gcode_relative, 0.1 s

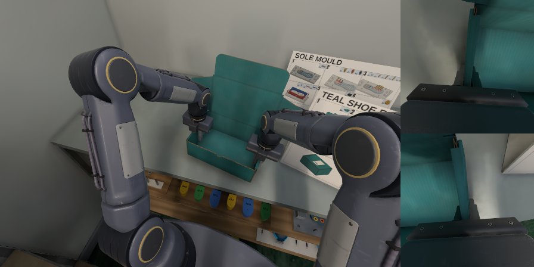R 456 -35 28, 0 0 -100, -9 -100 0, 9. L 479 223 31, 0 0 -100, -9 -100 0, 13. Base. Head 23 50. Camera 43 30 631, 59 25 -77, 39 -92 0

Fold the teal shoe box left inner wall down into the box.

T1 G91 G1 X0.0 Y0.0 Z0.0 A0.0 B0.0 C0.0 S5.4
T2 G91 G1 X0.0 Y0.0 Z0.0 A0.0 B0.0 C0.0 S0.0
